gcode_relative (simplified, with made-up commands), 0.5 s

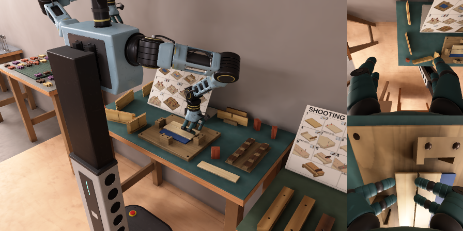R 343 -214 27, 0 0 -100, -100 1 0, 31, tips 19 -24 108, 19 24 109, -19 24 109, -19 -24 109. L 384 376 460, 0 0 -100, 0 -100 0, 112, tips 19 66 131, 19 -66 131, -19 -66 131, -19 66 131. Base. Camera -592 -915 781, 65 58 -49, 65 -76 -4

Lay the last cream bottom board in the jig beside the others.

T1 G91 G1 X0.0 Y-0.6 Z28.2 A0.0 B0.0 C0.0 S31.6
T2 G91 G1 X-0.4 Y-0.2 Z0.1
